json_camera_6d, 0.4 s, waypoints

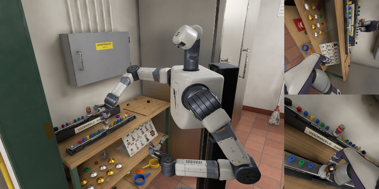R -258 196 1194, 4 94 34, -63 -24 74, 16, tips 15 31 124, 24 62 125, 6 62 125, -10 43 56, -22 41 51. L 89 276 1014, 22 -57 79, 63 -53 -56, 96, tips 15 12 123, 21 -106 124, 4 -106 125, -13 -107 122, -28 -104 102. Base. Camera 662, -4 -94 -34
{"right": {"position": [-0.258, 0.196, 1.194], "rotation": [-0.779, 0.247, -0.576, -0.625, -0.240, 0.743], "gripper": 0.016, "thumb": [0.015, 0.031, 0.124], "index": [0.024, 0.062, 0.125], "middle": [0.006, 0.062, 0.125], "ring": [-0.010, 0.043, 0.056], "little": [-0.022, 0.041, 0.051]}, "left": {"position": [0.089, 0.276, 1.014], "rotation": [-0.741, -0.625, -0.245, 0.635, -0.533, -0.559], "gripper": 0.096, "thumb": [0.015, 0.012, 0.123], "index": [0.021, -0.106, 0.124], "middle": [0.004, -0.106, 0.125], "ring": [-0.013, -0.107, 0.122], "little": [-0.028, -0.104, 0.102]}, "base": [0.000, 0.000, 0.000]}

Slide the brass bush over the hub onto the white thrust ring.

{"right": {"position": [-0.258, 0.206, 1.197], "rotation": [-0.779, 0.246, -0.576, -0.625, -0.241, 0.743], "gripper": 0.001, "thumb": [0.015, 0.044, 0.120], "index": [0.022, 0.055, 0.122], "middle": [0.006, 0.057, 0.123], "ring": [-0.011, 0.042, 0.057], "little": [-0.021, 0.041, 0.052]}, "left": {"position": [0.089, 0.276, 1.014], "rotation": [-0.741, -0.625, -0.245, 0.635, -0.533, -0.559], "gripper": 0.096, "thumb": [0.015, 0.012, 0.123], "index": [0.021, -0.106, 0.124], "middle": [0.004, -0.106, 0.125], "ring": [-0.013, -0.107, 0.122], "little": [-0.028, -0.104, 0.102]}, "base": [0.000, 0.000, 0.000]}
